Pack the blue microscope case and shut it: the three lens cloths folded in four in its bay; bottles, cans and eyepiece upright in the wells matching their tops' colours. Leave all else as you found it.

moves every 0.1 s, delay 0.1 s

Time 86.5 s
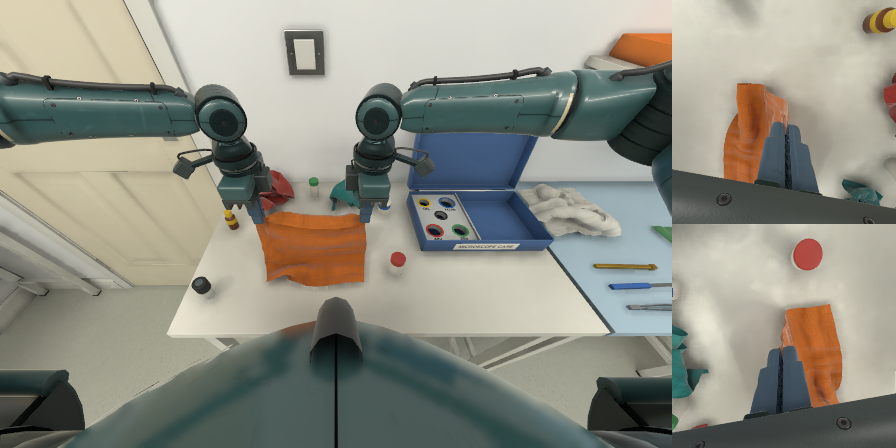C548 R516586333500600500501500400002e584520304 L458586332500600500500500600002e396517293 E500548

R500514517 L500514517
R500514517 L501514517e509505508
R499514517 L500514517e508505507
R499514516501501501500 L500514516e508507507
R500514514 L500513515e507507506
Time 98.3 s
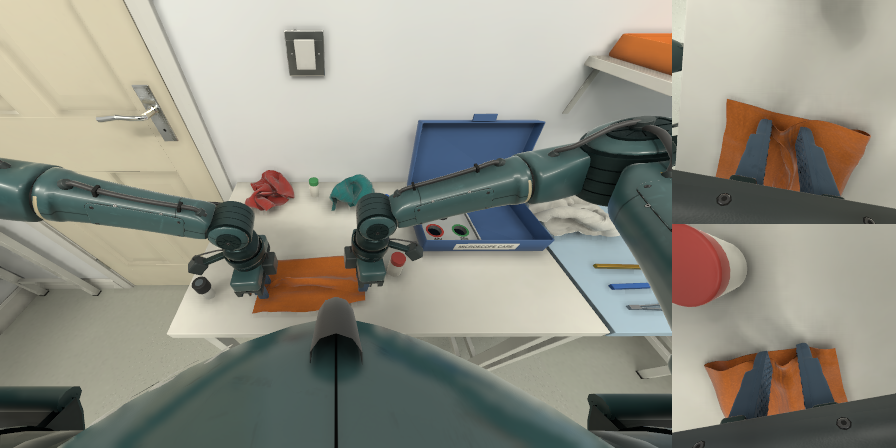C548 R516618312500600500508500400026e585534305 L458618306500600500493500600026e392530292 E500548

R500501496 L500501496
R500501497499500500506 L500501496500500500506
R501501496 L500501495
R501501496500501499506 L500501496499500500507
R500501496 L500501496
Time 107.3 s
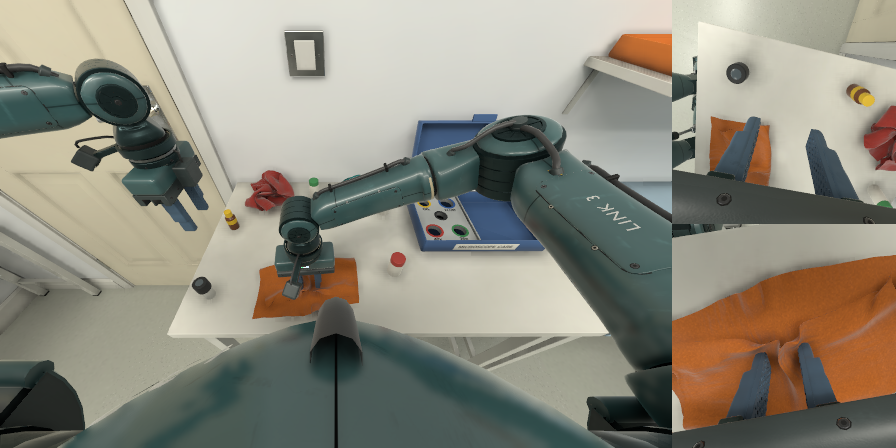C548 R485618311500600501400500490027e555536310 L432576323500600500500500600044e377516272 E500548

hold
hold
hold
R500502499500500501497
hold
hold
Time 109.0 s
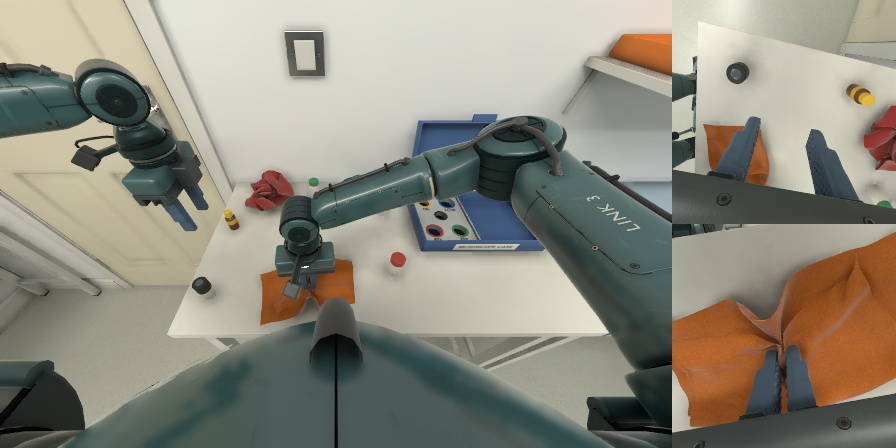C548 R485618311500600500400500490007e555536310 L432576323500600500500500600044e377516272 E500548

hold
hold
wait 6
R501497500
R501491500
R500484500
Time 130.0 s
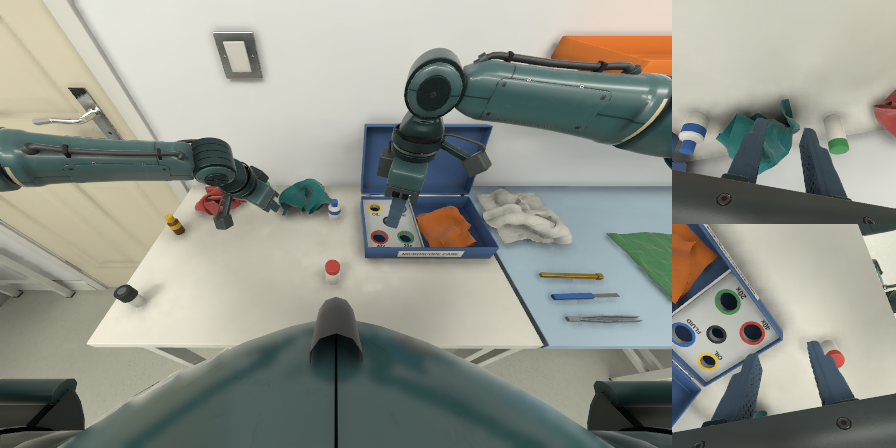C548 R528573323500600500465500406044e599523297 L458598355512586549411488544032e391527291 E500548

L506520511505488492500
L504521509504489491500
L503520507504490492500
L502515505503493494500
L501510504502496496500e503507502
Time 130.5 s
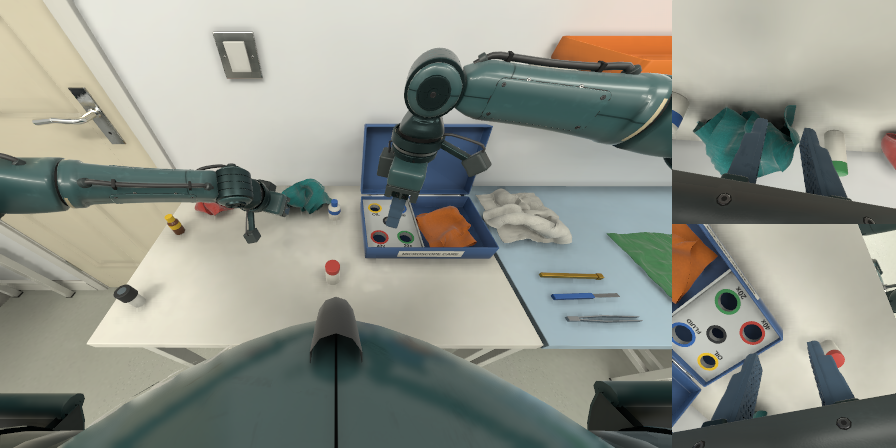C548 R528573323500600500465500406044e599523297 L460608360513580559403498524032e393537293 E500548

L500505503501498498500
hold
hold
hold
L500502501
L499504502
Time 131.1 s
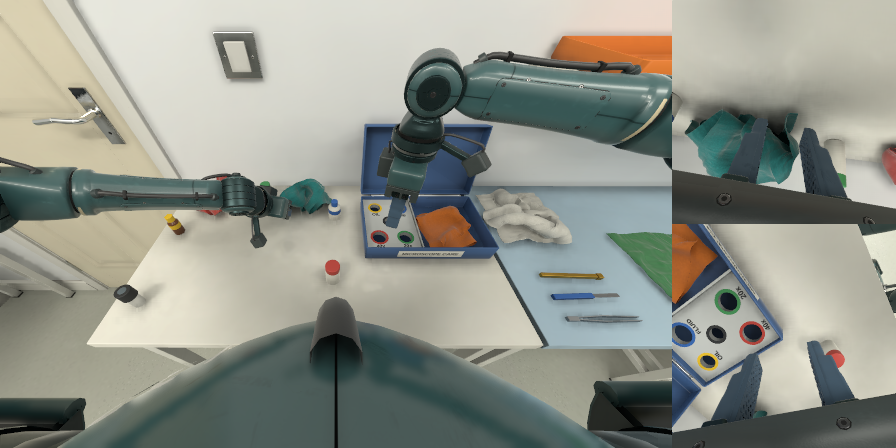C548 R528573323500600500465500406044e599523297 L461611362514579560402500522032e394537294 E500548

L498506503
L497507504
L498508505
L499508506
L499506507
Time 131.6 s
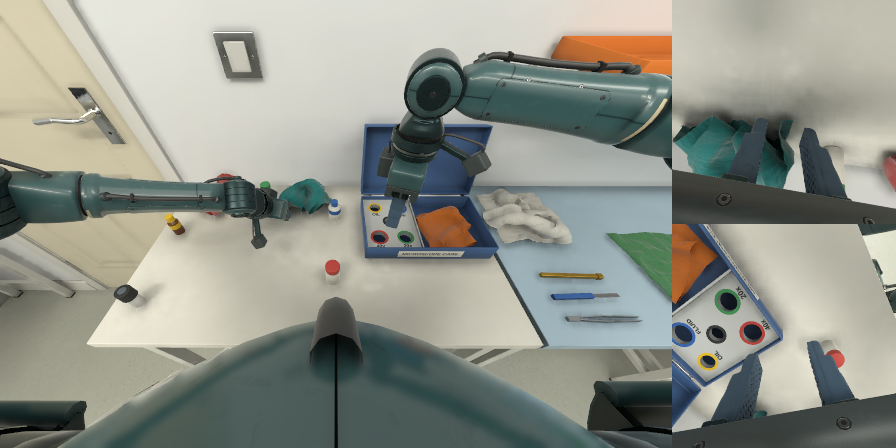C548 R528573323500600500465500406044e599523297 L459614364514579560402500522032e395539294 E500548

L500504508
L501503509
L502502509
L502501509
L502501508
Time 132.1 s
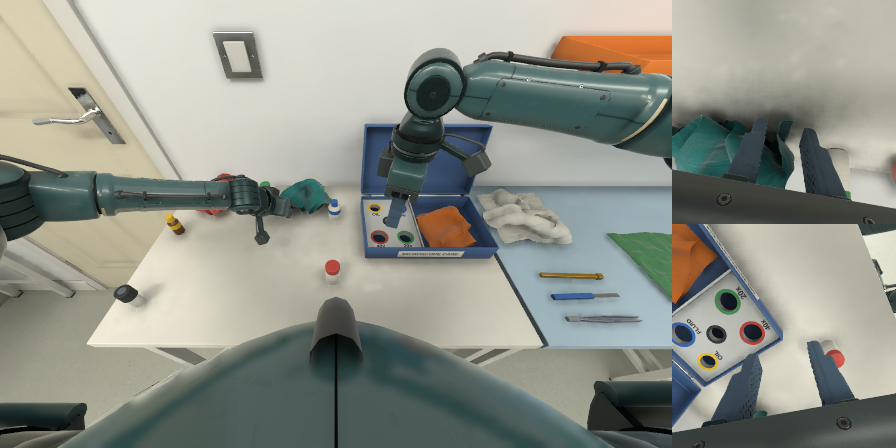C548 R528573323500600500465500406044e599523297 L460616368514579560402500522032e397540296 E500548

L501501506
L501500504
L501500502500500500497
hold
hold
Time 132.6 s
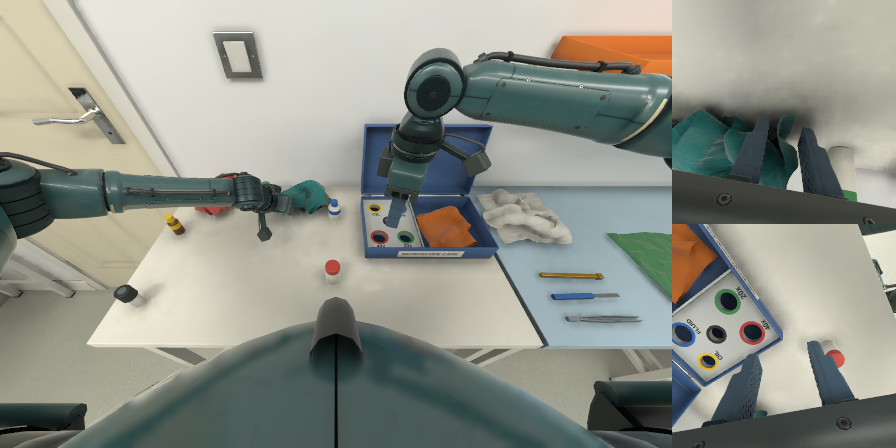C548 R528573323500600500465500406044e599523297 L460616370514579560402500522029e399541297 E500548

L499500500500500500490
L500500500500500500490
hold
L500500500500500500503
L500500500500500500493
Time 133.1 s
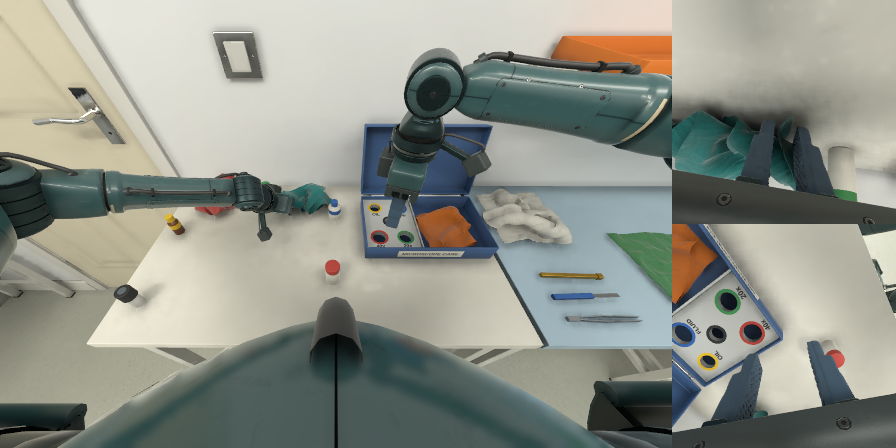C548 R528573323500600500465500406044e599523297 L460616370514579560402500522022e399541297 E500548

L500500500500500500490
hold
hold
L500500500500500500495
hold
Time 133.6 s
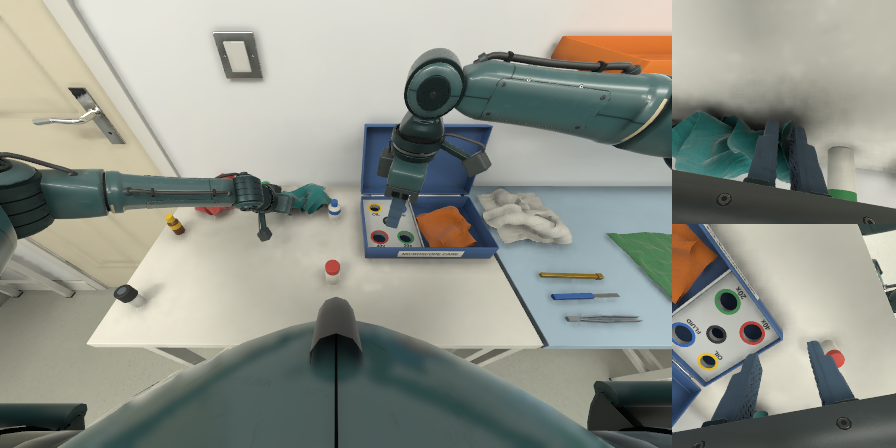C548 R528573323500600500465500406044e599523297 L460616370514579560402500522004e399541297 E500548

L500500500500500500504
hold
L500500500500500500495
hold
hold
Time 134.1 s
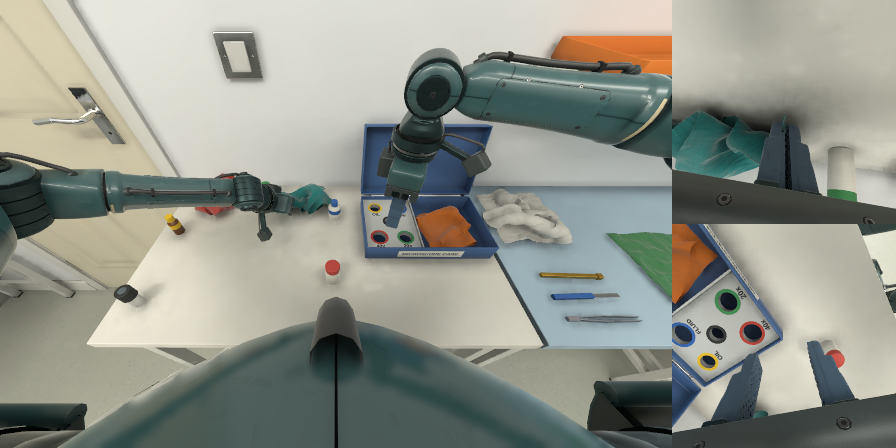C548 R528573323500600500465500406044e599523297 L460616370514579560402500522002e399541297 E500548

hold
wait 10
L502493499
L503486497
L504478496498500501500e500485501
L505473495e501480502
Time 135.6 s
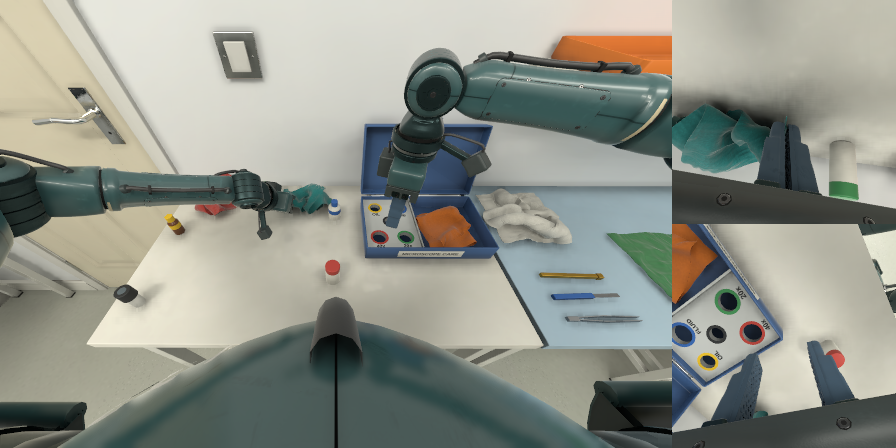C548 R528573323500600500465500406044e599523297 L461612369513579560402500522002e398537297 E500548

L507470494498500501500
L506470494497500501500
L504469494497502502500
L502469493497504503500
L501470492496507504500
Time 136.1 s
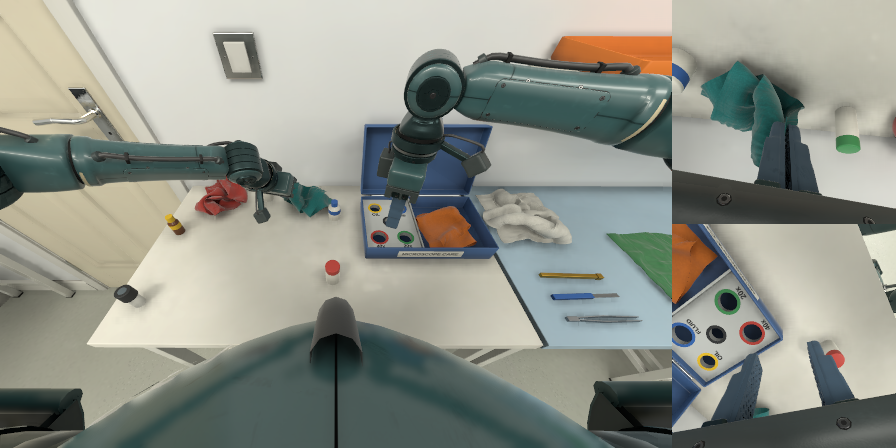C548 R528573323500600500465500406044e599523297 L464596366512582556403499524002e397528296 E500548

L500470492495509506500
L499470491495510507500e500478496
L499470491496510507500e501478496
L499470491496510506500
L498470491495510506500
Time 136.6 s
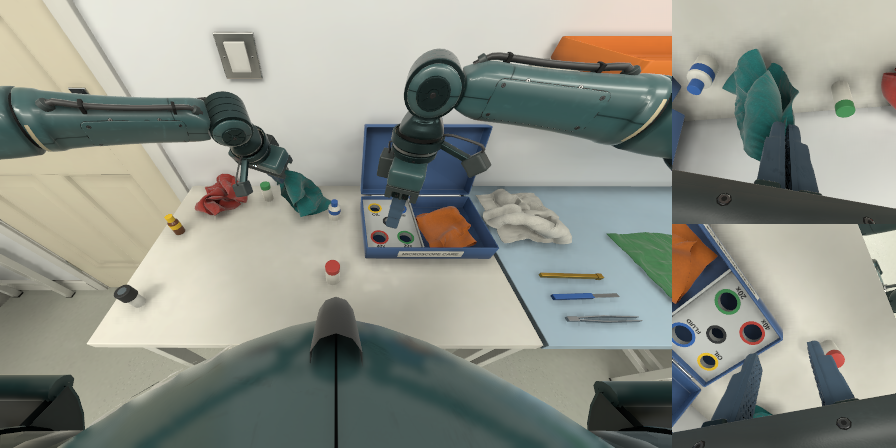C548 R528573323500600500465500406044e599523297 L464580362512588546409491540002e397517294 E500548

L498470491495510507500
L499470491495510507500
L499471491495510507500
L497472490495511506500
L496474488496512505500
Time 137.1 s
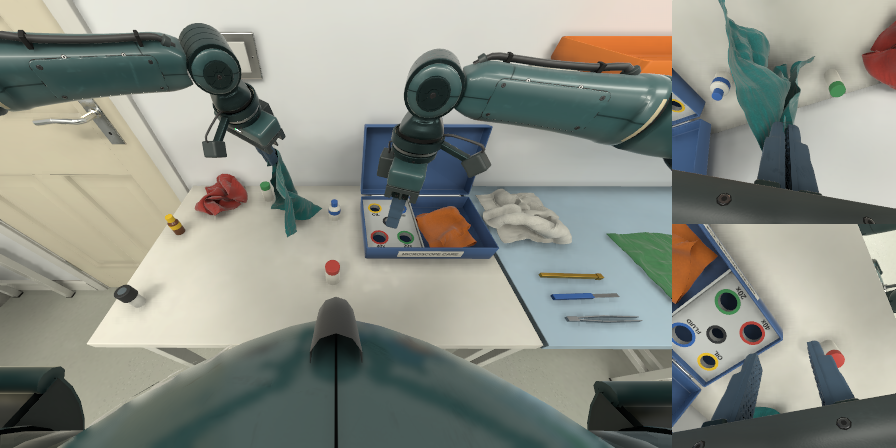C548 R528573323500600500465500406044e599523297 L463562356509593535421485559001e398510292 E500548

L495476486496513505500e499488494
L494478485495514505500e498488493
L493479484495514505500
L492481483495514504500
L492481482495514504500
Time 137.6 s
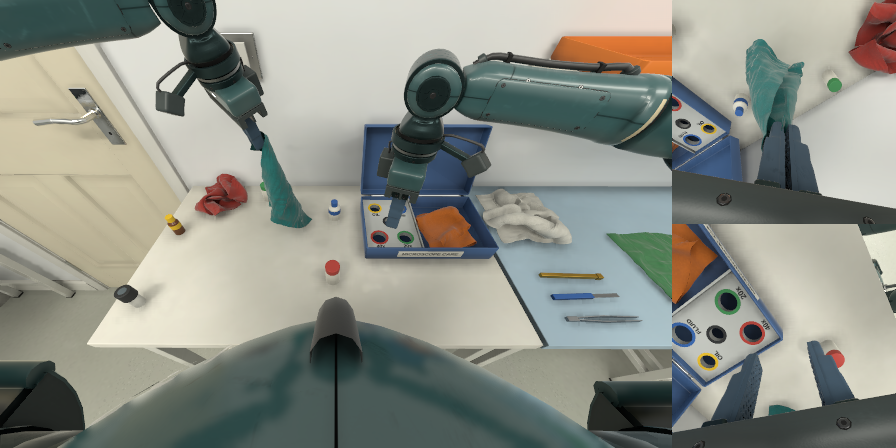C548 R528573323500600500465500406044e599523297 L460550348509597525440485579001e396505288 E500548

L493481482495515504500
L493481483495515504500
L492481483495514504500
L492481483495514504500
L492481482495515504500
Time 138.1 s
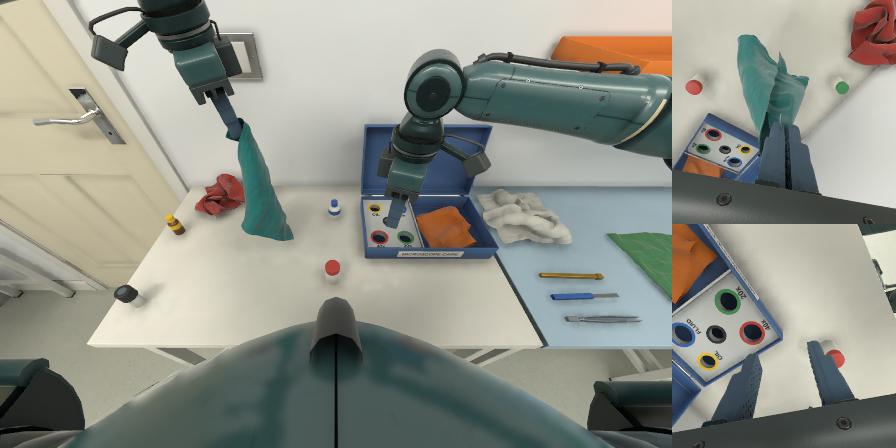C548 R528573323500600500465500406044e599523297 L456540338507599514464490593001e395503286 E500548

L493481482495515504500
L493481482495515504500e501491495
L493482483495514504500e502490495
L493483485495513504500
L494485487496511503500
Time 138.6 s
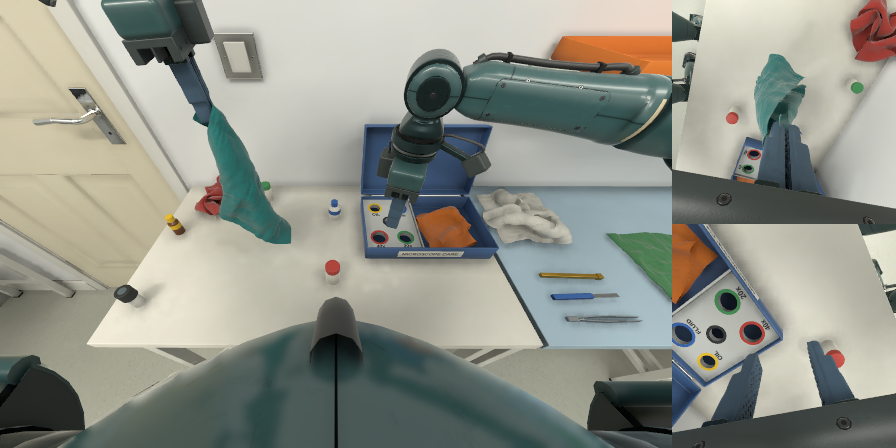C548 R528573323500600500465500406044e599523297 L452530329503600503491497600001e395499283 E500548

L496489490497509502500
L497493493498506502500e501493496
L498497496
hold
hold
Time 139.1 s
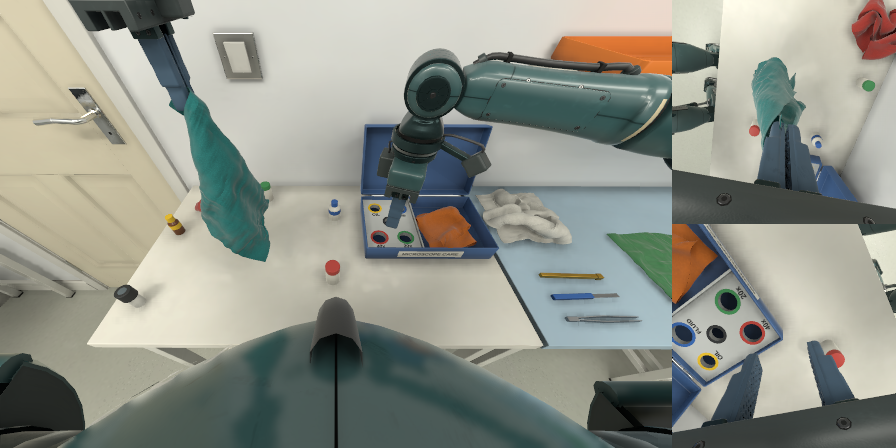C548 R528573323500600500465500406044e599523297 L450526325500600500500500600001e395496282 E500548

hold
L500500500500501500500
hold
hold
L501500500 B500501499
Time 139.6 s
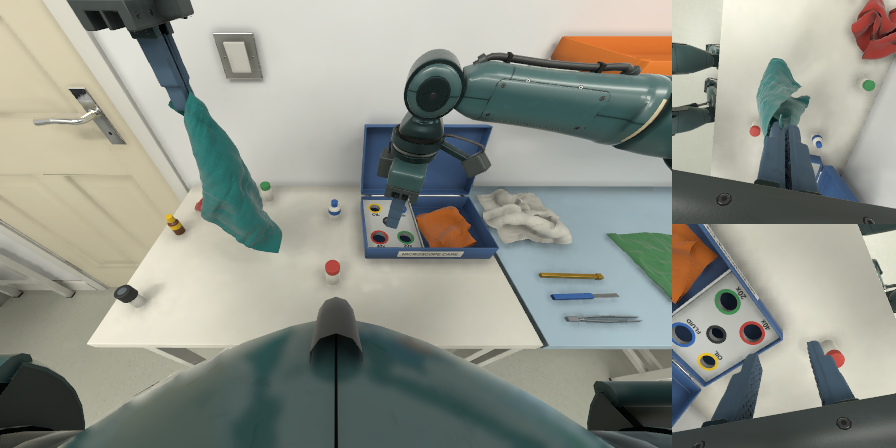C548 R528573323500600500465500406044e599523297 L450526325500600500501500600001e395496282 E500548

L503500501 B500502499
L505500501 B499504500
L506500501 B499506501
L507500500 B499507500
L508500501 B499508500
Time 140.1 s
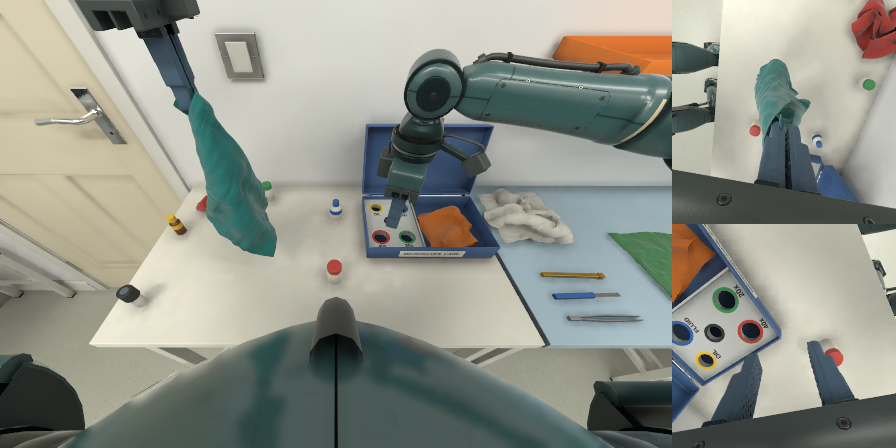C548 R528573323500600500465500406044e598523297 L453526326500600500501500600001e396496283 E500548

L510500502 B498510500
L511499502 B498511500
L511500501 B498512500
L513500502 B498513500
L514500502 B498515500
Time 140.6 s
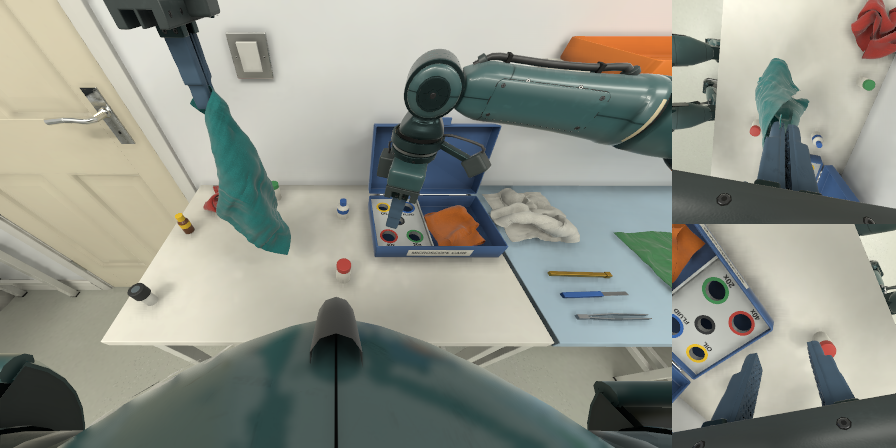C548 R528573323500600500465500406044e599523297 L459526327500600500501500600001e401495286 E500548

L515500502 B498515499
L515500502 B498516500
L516500502e512494504 B498516500
L516500502 B497516500
L516500502 B497516500
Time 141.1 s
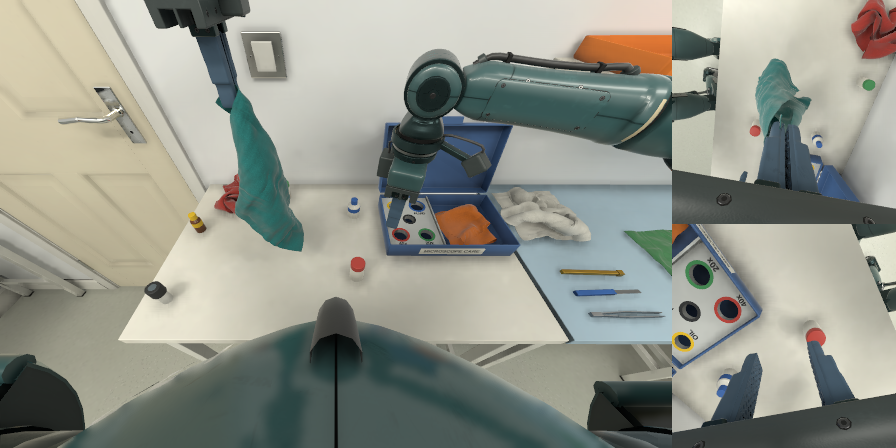C548 R528574323500600500465500406044e599523297 L467526328500600500501500600001e408493288 E500548

L517500502 B497517500
L516500503 B498517500
L515501503 B498516500
L516500503 B498515500
L516500502 B498515499
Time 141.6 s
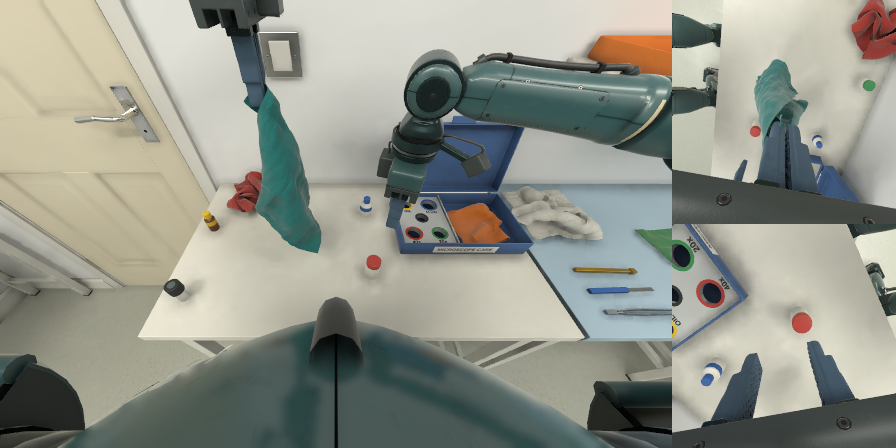C548 R528574323500600500465500406044e599523297 L476526329500600500501500600001e415492292 E500548

L514500502 B498515499
L513500502 B498514500
L512500502e511496501 B498513500
L512500501 B498512500
L510500501 B498511500
